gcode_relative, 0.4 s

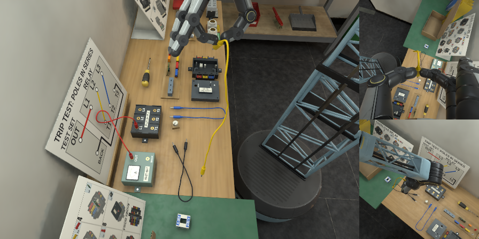R 493 -312 540, 32 38 -87, 85 -52 9, 5, tips 0 -17 158, 30 104 173, 0 11 161, -30 95 177. Camera 845 -87 872, -38 -37 -85, -70 71 1

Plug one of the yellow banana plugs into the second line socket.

G91 G1 X-69.6 Y-26.4 Z-21.8 A-1.0 B2.0 C-17.3 S0.0
M100 (thumb) 0.0 6.0 -3.9
M100 (middle) 0.0 -8.0 -7.1
